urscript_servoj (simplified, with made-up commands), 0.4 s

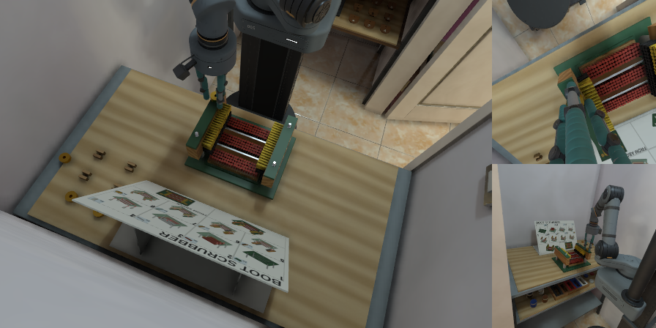R joints -48 74 13 117 -16 59 123, 433 -18 151, 0 0 -100, -26 97 0, 36. Torso joints 758. Base. Camera 887 208 838, -40 -11 -91, -37 93 5
servoj([-0.8309, 1.2936, 0.2205, 2.0393, -0.2798, 1.0320, 2.1420])
rq_move(183)
set_torso([0.758])
set_base([0.000, 0.000, 0.0000])

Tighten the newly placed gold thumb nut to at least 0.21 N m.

servoj([-0.7472, 1.1952, 0.1824, 2.0942, -0.2736, 1.0086, 1.2737])
